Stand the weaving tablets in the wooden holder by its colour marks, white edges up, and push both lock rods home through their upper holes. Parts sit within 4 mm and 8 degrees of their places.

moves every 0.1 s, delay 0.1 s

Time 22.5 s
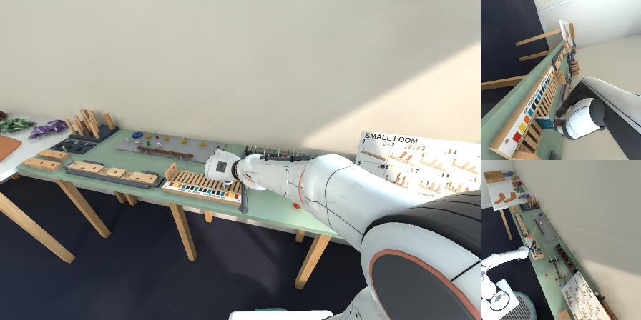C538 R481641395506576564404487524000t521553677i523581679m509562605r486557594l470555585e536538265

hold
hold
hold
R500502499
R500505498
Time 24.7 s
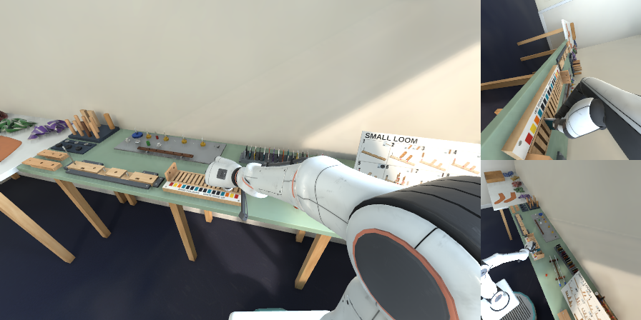C538 R481646396506576565404487524000t521554677i524572678m509561601r486557590l470556581e535539269

R506488517t501512496r500500496
R506489520i501492497m500500496r500501496l500501497
R506491521t501509497m500500496r500501496l500501497
R506494521
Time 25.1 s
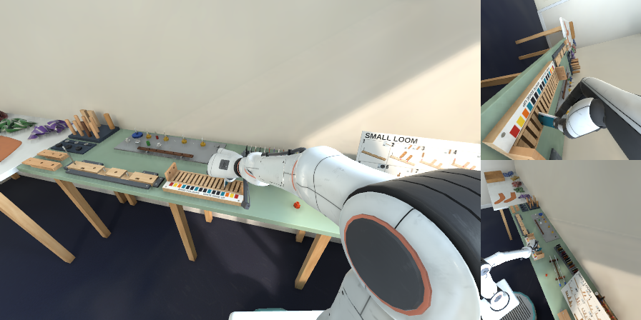C538 R484641404506576564404487524000t521557676i523576678m509561595r486557585l470557577e534539273

R506497522500500501500i502490497m500500496r499501496l500501497
R506499522
R506499521m500501497r499502498l500501498
R505493515
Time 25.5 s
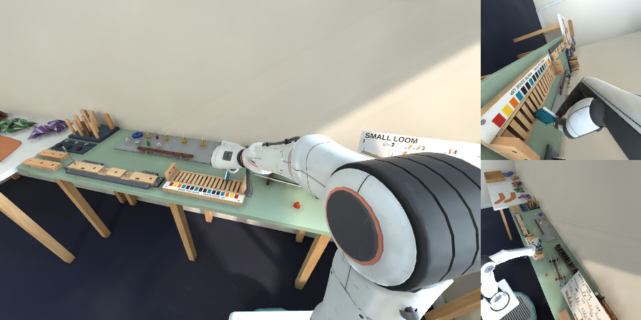C538 R486641413505577564404487524000t521557676i524576678m509561591r486558581l469559574e534541281

R503483507m500502498r500502499l500501499
R501471500
R499463495r500502498
R498464492498500500500
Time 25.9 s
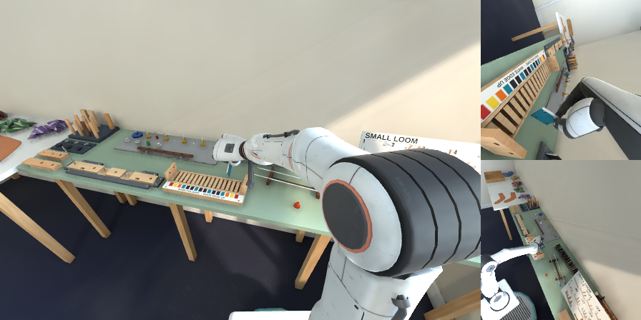C538 R487632416505577564404486524000t521557676i524576679m509564589r486560580l469560573e534540277

R498471490494500501500
R498482488490500503500
R498491487486500504500
R498500487484500504500
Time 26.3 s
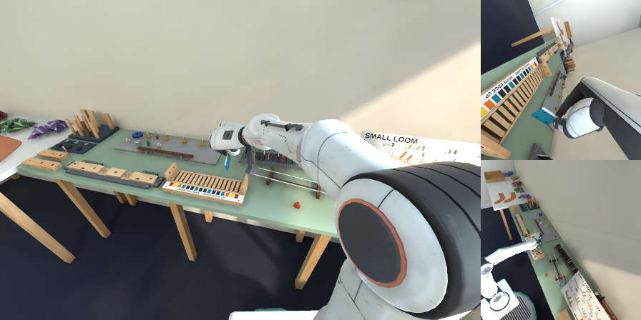C538 R485622411503583555404487525000t521557676i524576678m509564589r486561579l469560572e535539274

R499508489485500503500
R500517492489500502500
R500525495495501502500
R500529497498500501500
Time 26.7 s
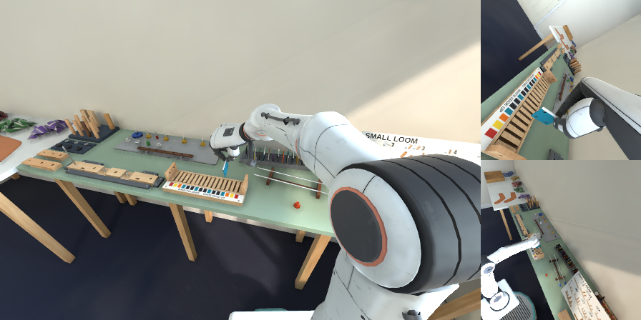C538 R485628406500592539405488527000t521557676i524576678m509564589r486561579l469560572e534540279

R500525499
R500517499500500500500t503509498
R501507499
hold
